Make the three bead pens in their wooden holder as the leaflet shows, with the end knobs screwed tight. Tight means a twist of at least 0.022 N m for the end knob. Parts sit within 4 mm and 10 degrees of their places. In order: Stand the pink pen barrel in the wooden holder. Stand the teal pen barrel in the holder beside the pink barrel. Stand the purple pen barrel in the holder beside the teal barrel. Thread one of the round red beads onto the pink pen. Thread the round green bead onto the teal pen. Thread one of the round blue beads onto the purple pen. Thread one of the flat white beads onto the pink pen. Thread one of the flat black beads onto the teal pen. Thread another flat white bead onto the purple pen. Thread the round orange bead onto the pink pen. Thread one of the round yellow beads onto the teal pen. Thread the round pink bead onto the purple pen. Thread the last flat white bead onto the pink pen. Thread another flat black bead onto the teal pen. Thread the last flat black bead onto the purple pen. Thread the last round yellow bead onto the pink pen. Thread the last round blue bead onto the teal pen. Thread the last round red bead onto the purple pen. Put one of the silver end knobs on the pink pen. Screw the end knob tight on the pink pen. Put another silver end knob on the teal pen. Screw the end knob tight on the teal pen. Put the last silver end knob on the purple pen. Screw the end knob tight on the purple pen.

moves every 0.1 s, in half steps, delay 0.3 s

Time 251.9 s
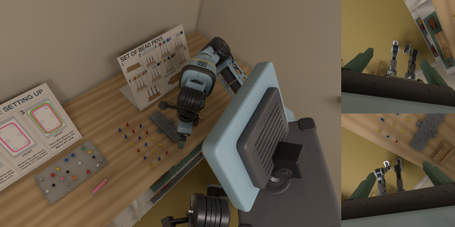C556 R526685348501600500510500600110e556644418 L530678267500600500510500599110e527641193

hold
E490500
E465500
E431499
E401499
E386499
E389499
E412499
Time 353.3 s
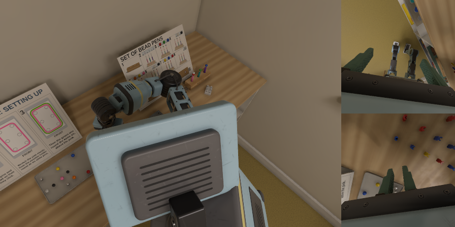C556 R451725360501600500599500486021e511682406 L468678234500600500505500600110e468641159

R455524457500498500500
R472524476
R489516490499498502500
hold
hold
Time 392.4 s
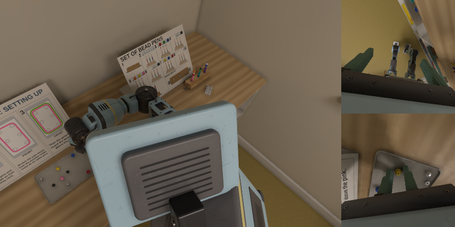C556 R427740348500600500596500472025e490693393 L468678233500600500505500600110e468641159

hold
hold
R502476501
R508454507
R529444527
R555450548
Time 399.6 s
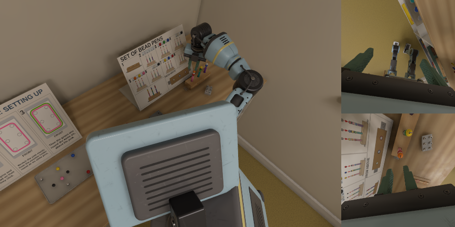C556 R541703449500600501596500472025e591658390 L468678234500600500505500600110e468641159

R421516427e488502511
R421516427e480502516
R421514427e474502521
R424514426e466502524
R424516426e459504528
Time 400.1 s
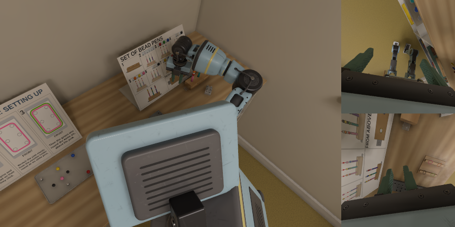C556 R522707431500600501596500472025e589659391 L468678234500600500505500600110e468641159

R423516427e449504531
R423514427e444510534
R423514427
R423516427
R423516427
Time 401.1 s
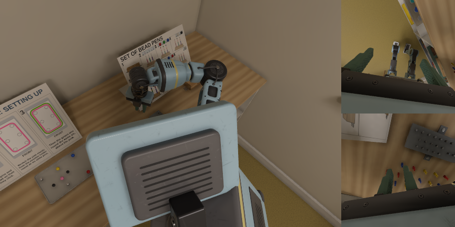C556 R480715390500600500596500472025e558664408 L468678234500600500505500600110e468641159

R423516427
R424514426e384546482
R424514426e387538472
R423514427e390534463
R423516427e398534457
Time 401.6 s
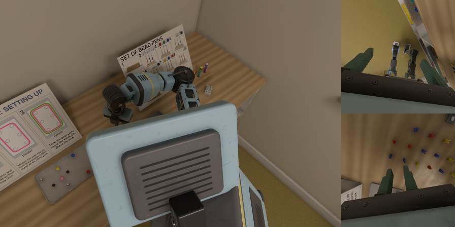C556 R457720368500600500596500472025e521680409 L468678234500600500505500600110e468641159

R423516427e403526450
R424516426e409512446
R424514426e416498444
R423514427e421500439
R423514427e424506432
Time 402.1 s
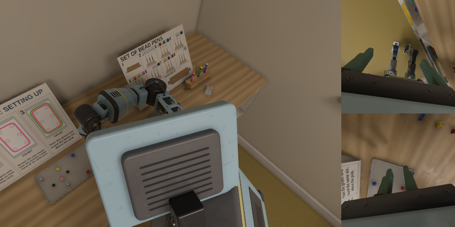C556 R436724347500600500596500472025e493688396 L468678234500600500505500600110e468641159

R423516427
R425516428
R430516432
R438518441
R453520457
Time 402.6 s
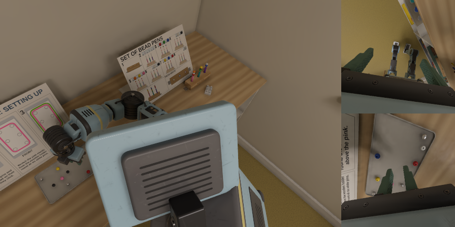C556 R415728327500600500596500472025e472689377 L468678234500600500505500600110e468641159

R470522475
R486516491
hold
hold
hold
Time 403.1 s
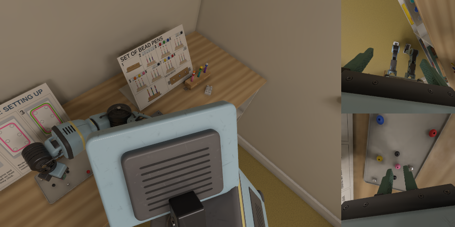C556 R405733316500600500596500472025e465689365 L468678233500600500505500600110e468641159

R500516500
R500534500
R500536500
R500526500
R500514500
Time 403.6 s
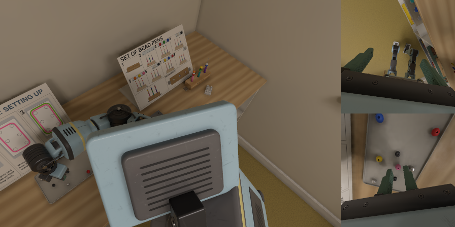C556 R405737316500600500596500472025e465691364 L468678233500600500505500600110e468641159

hold
hold
R500500500500500500475
hold
hold
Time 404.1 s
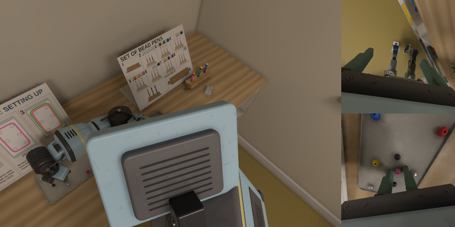C556 R405740316500600500596500472025e465693364 L468678233500600500505500600110e468641159

hold
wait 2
R501478503
R506456506
R527446526
R551452549
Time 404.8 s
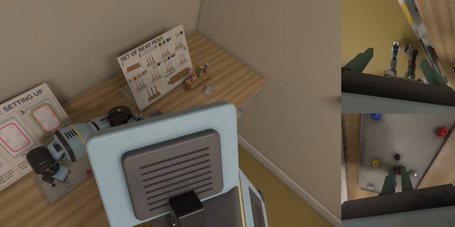C556 R405740316500600500596500472013e465692365 L468678234500600500505500600110e468641159

R567466565
R573478571
R576486574
R577486573
R577486573
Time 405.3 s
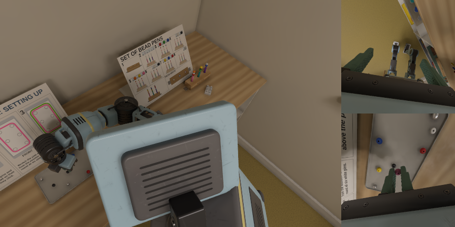C556 R414728326499600500596501472013e472689376 L468678234500600500505500600110e468641159

R576486574
R576488574
R577486573
R579486573
R576486574
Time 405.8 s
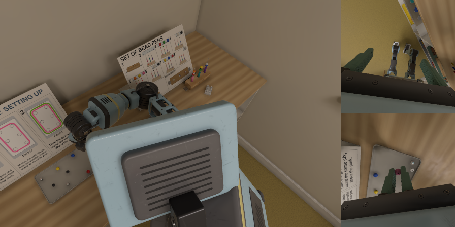C556 R435724346499600500596501472013e492687396 L468678233500600500505500600110e468641159

R576486574
R575486572
R575486572
R577486573
R577486573
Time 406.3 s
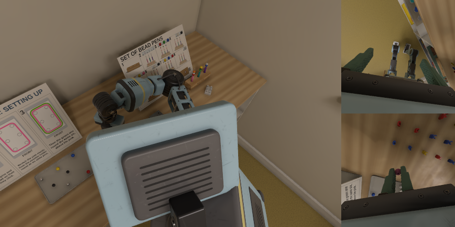C556 R455720366499600500596501472013e519680409 L468678234500600500505500600110e468641159

R577486573e605466489
R574484574e603470482
R574484574e595470475
R577486573e591470470
R577486573e583478467
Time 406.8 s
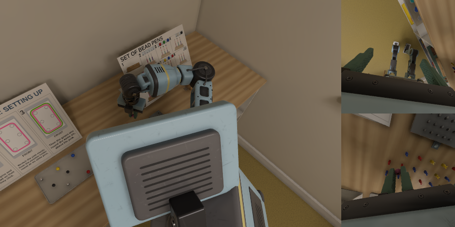C556 R476716386500600500596500472013e550669410 L468678233500600500505500600110e468641159

R575486572e570486467
R575486572
R575486572
R575486572
R575486572e541496472
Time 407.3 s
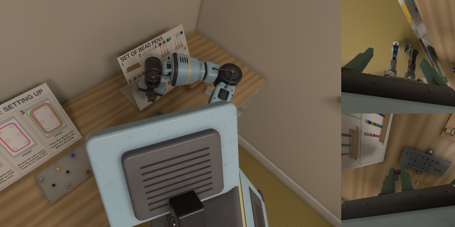C556 R497712406499600500596500472013e574662401 L468678233500600500505500600110e468641159

R577486573e533504477
R577486573
R574486574
R575486572
R575486572
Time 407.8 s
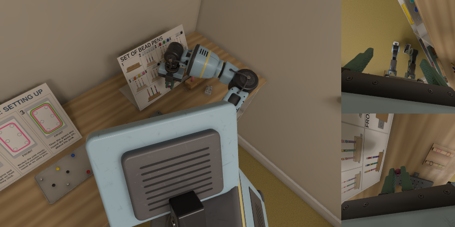C556 R517708426499600500596500472013e587661393 L468678233500600500505500600110e468641159

R577484573e503504499
R575484572
R574486574
R574486574
R575486572
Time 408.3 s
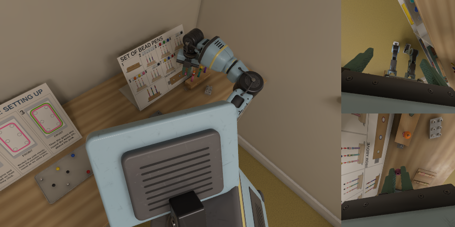C556 R538704447499600500596500472013e591660390 L468678233500600500505500600110e468641159

R571486571
R566490567
R558496560
R540508543
R523518527
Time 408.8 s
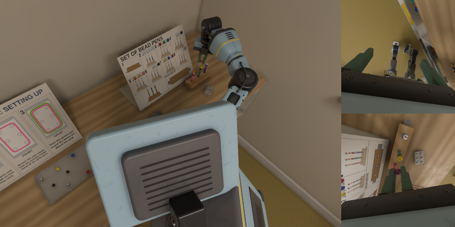C556 R559700466499600499596501472013e585659395 L468678233500600500505500600110e468641159

R508516513
hold
R500500500
hold
hold
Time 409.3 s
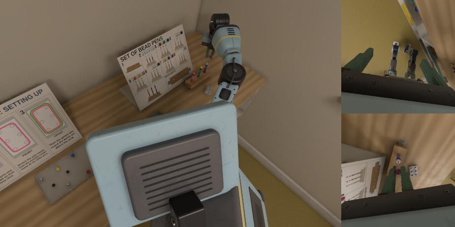C556 R569702477500600500596500472013e575660400 L468678234500600500505500600110e468641159

R500502500
R502504501
R501506503
R499508502
R500510500
R500508500
